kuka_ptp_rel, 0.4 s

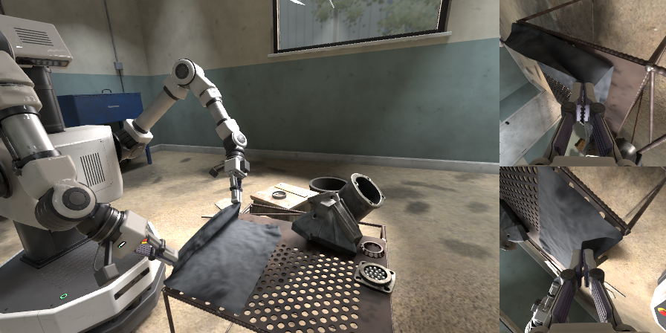R joints 140 -5 111 91 -35 -22, 594 -101 484, 37 55 -75, -69 -37 -62, 1. L joints 139 17 107 64 -35 111, 592 201 482, 32 -63 -70, 13 76 -63, 1. Torso joints 125. Camera 957 -412 814, -43 85 -30, 90 43 -6

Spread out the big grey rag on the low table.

R: PTP_REL {A1 -10.36, A2 1.32, A3 -17.98, A4 -24.21, A5 -4.15, A6 28.56}
R: GRIP(0.5)
L: PTP_REL {A1 -9.86, A2 -3.41, A3 -14.88, A4 -8.10, A5 -7.19, A6 14.59}
L: GRIP(0.0)
